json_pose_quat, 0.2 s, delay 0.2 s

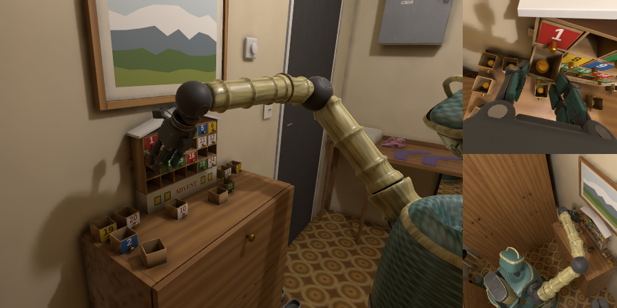R 793 -20 190, 54 -21 -82, -36 -93 1, 49. Camera 367 634 468, 30 -90 -32, -94 -33 3
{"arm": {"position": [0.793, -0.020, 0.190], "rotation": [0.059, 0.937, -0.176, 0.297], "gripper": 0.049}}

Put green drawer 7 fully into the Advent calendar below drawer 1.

{"arm": {"position": [0.801, -0.025, 0.194], "rotation": [0.045, 0.950, -0.148, 0.270], "gripper": 0.037}}
